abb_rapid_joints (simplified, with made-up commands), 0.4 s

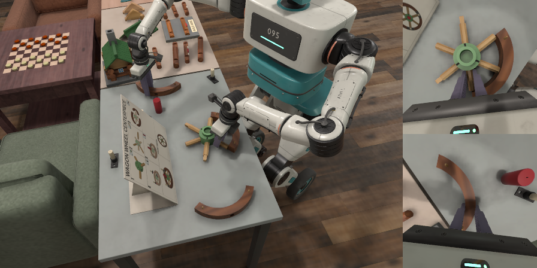R joints 92 74 -111 96 -92 71 -95, 423 -446 17, 0 0 -100, 89 46 0, 27. L joints 83 24 -102 110 -105 65 12, 384 -4 18, 6 -23 -97, -97 -23 0, 19. Torso joints 222. Base. Camera 852 521 910, -38 -52 -77, -77 64 -5
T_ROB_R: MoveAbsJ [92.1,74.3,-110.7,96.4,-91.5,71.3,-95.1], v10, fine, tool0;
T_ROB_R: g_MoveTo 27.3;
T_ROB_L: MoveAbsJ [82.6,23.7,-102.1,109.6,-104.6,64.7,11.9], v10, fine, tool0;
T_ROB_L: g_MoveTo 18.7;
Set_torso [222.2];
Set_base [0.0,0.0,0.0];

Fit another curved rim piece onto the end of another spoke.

T_ROB_R: MoveAbsJ [92.7,75.4,-109.4,100.6,-92.1,73.3,-77.3], v60, fine, tool0;
T_ROB_R: g_MoveTo 0.3;
T_ROB_L: g_MoveTo 0.4;
Set_base [0.0,0.1,0.0];
